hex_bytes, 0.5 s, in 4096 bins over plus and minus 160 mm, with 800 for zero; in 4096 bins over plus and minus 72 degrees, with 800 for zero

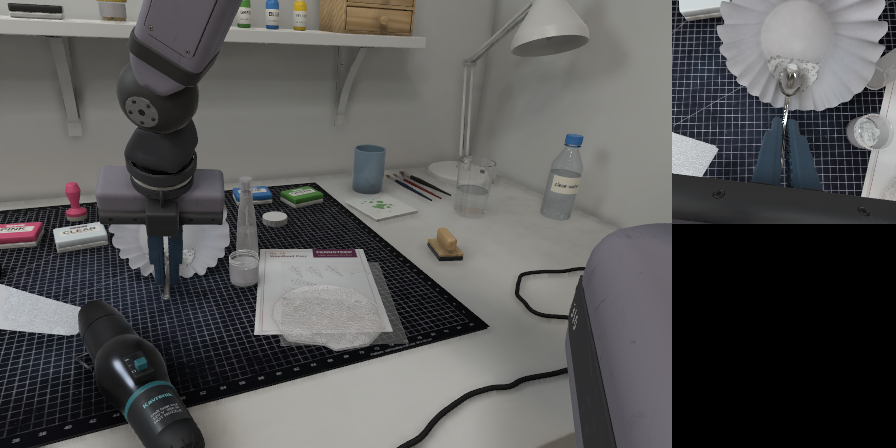R -207 321 553, -17 91 38, 96 7 27, 6. Camera 356, 2 40 92, 100 -5 0

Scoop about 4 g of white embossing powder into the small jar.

7F67FD7AC8108F67EAFFF
